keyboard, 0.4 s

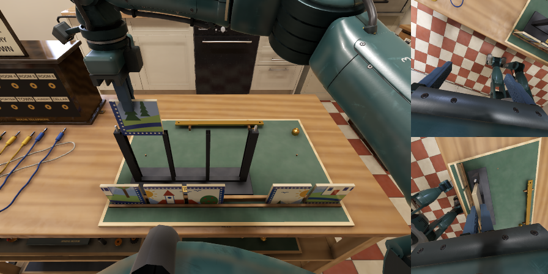R -161 246 346, 0 100 0, 0 0 100, 7. L -420 208 128, 0 100 0, 98 0 19, 110. Base. Head -11 45. Camera 1343, 0 71 71, 100 0 0

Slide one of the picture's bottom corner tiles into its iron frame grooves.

R> f22 x7
